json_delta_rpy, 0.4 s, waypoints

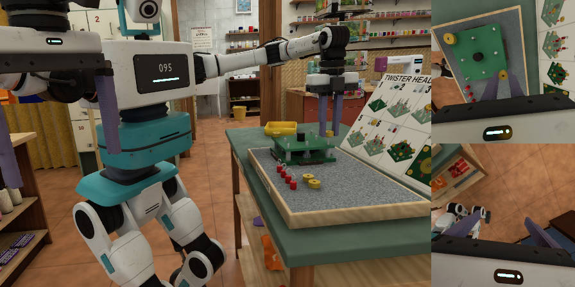R 330 -386 218, 0 0 -100, 0 -100 0, 128. L 521 263 123, 0 0 -100, 81 59 0, 26. Base. Camera 707 -564 333, -56 78 -28, 82 57 -6

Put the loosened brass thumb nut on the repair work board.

{"right": {"position": {"x": 0.0, "y": 0.0, "z": 0.1}}, "left": {"position": {"x": -4.1, "y": -26.6, "z": 18.4}, "rotation": {"roll": -0.1, "pitch": -0.1, "yaw": -31.3}, "grip": 0.00}}
